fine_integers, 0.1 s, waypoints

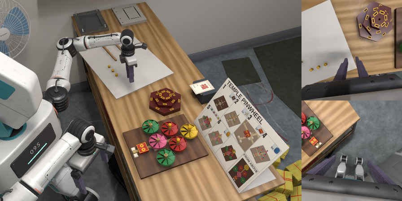R 372 32 236, 0 0 -100, 0 -100 0, 128. L 170 651 118, 1 0 -100, 73 -68 1, 31. Base. Camera 782 -336 1160, -31 62 -73, 90 44 0
37153,3199,23624,-31406,3,4,12800,16956,65118,11769,28755,12538,98,3091,0,0,0

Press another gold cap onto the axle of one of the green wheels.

37115,3234,23593,-31413,1,-6,12800,9961,69093,11421,28753,12568,-6,3091,0,-1,-4
